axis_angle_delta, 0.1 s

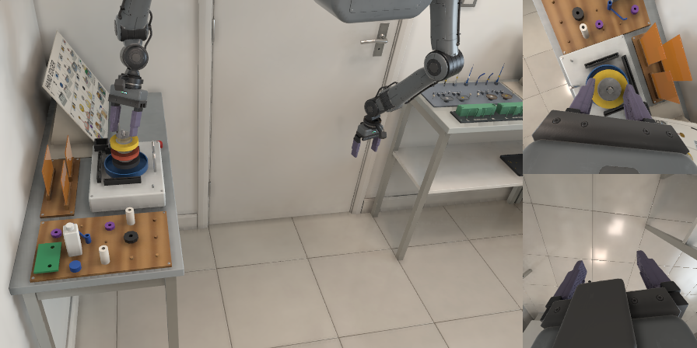R 170 -271 670, 0 0 -100, 11 -99 0, 94. L 74 688 993, -34 28 -90, 64 77 -1, 52. Base. Camera -1148 839 1777, 71 -35 -61, -38 -92 8

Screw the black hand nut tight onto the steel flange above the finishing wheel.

right position: 0.0 0.1 0.0
left position: 0.0 0.1 2.4; rotation: 0.86 -0.43 -0.29 0.1
base: 0.0 0.0 0.0
